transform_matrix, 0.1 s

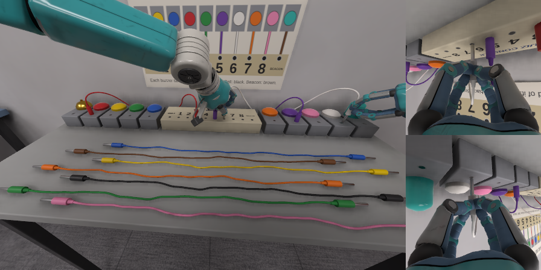R 557 -453 93, 66 43 -62, 3 81 59, 4, tips 0 -4 121, 5 0 122, 0 14 122, -15 0 122. L 586 -63 93, 60 -40 -69, 1 87 -49, 5, tips 0 3 120, 6 0 121, 0 -15 121, -14 0 121. Base. Head 0 35. Camera 165 0 278, 82 0 -57, 0 -100 0
right matrix: -0.752 0.027 0.658 0.557 0.405 0.807 0.429 -0.453 -0.520 0.589 -0.618 0.093; gripper: 0.004; thumb: 0.000 -0.004 0.121; index: 0.005 0.000 0.122; middle: 0.000 0.014 0.122; ring: -0.015 0.000 0.122
left matrix: -0.797 0.006 0.604 0.586 -0.295 0.869 -0.397 -0.063 -0.528 -0.494 -0.691 0.093; gripper: 0.005; thumb: 0.000 0.003 0.120; index: 0.006 0.000 0.121; middle: 0.000 -0.015 0.121; ring: -0.014 0.000 0.121
base: 0.000 0.000 0.000
head: 0.001 0.610

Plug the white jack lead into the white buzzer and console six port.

right matrix: -0.752 0.027 0.659 0.558 0.404 0.808 0.429 -0.452 -0.521 0.589 -0.618 0.087; gripper: 0.000; thumb: 0.000 0.012 0.109; index: -0.021 0.000 0.101; middle: 0.001 -0.010 0.105; ring: 0.009 0.001 0.106
left matrix: -0.797 0.007 0.605 0.588 -0.295 0.869 -0.398 -0.065 -0.528 -0.495 -0.690 0.087; gripper: 0.000; thumb: 0.000 -0.011 0.110; index: -0.016 0.000 0.104; middle: 0.002 0.008 0.106; ring: 0.008 -0.002 0.107
